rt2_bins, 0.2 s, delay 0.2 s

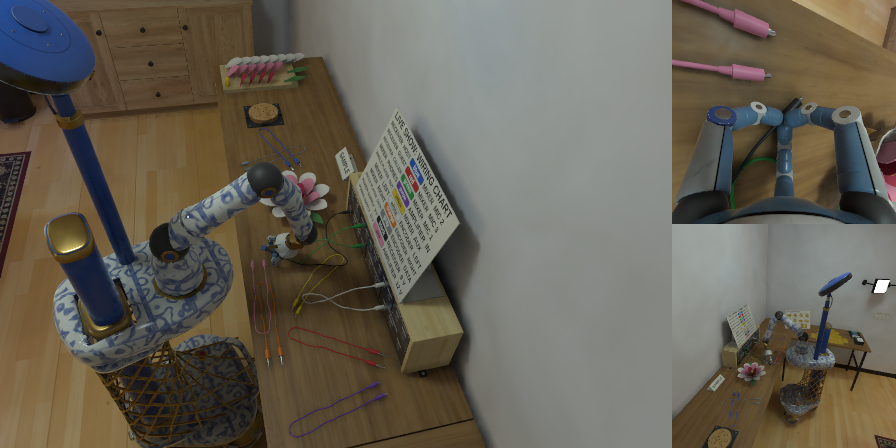R 402 55 12, -21 52 -83, 65 71 28, 4, tips 0 -10 133, 8 5 130, -9 6 133. Base. Camera -65 -997 1430, 38 56 -74, 86 -52 5

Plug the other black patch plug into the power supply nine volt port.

0 128 128 145 128 128 128 255 128 129 127 126 127 127 130 127 127 128 128 128
